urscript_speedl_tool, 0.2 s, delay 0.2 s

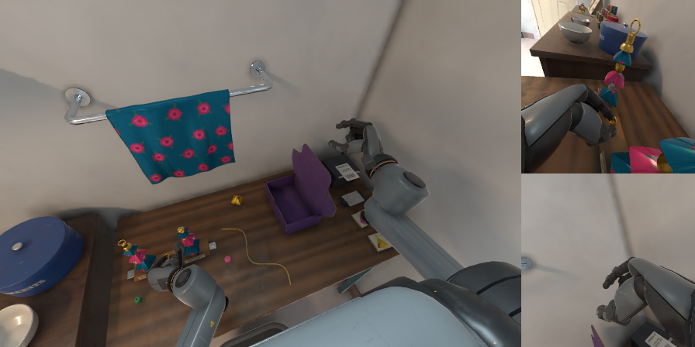R 214 360 457, -58 43 69, 54 -43 72, 19, tips 17 22 123, 26 71 125, 6 44 75, -13 41 67. L -287 663 228, -18 67 72, 90 -19 40, 0, tips 16 -34 123, 24 -54 125, 6 -45 63, -14 -42 56. Base. Camera 1492, 0 75 66, 100 0 0

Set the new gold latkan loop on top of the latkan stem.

speedl(in_tool([0.000, 0.000, 0.000, 0.00, 0.00, 0.00]), a=5) # right
rq_move(204) # right
set_thumb([0.000, 0.000, 0.000]) # right
set_index([0.000, 0.000, 0.000]) # right
set_middle([0.000, 0.000, 0.000]) # right
set_ring([0.000, 0.000, 0.000]) # right
speedl(in_tool([0.053, 0.025, -0.068, -0.48, -0.14, 0.45]), a=5) # left
rq_move(254) # left
set_thumb([0.000, 0.000, 0.000]) # left
set_index([0.000, 0.000, 0.000]) # left
set_middle([0.000, 0.000, 0.000]) # left
set_ring([0.000, 0.000, 0.000]) # left
set_base([0.000, 0.000, 0.00])
